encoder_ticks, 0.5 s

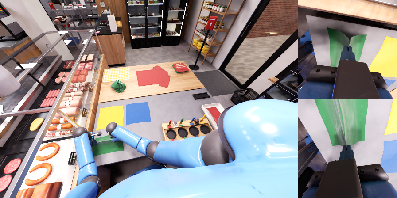R joints -41 21 67 0 -88 -37, 446 100 87, 1 0 -100, 98 -21 0, 2. L joints 11 10 83 0 -93 67, 488 298 84, 0 0 -100, 98 -21 0, 2. Torso joints 816. Base. Camera 101 -28 938, 60 -23 -77, -36 -93 0
1583,2290,2812,2047,1045,1626,2,2177,2159,2993,2047,992,2805,2,816,0,0,2048

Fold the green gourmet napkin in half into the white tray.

1593,2288,2952,2050,900,1616,0,2171,2167,3117,2047,859,2809,0,816,0,0,2048
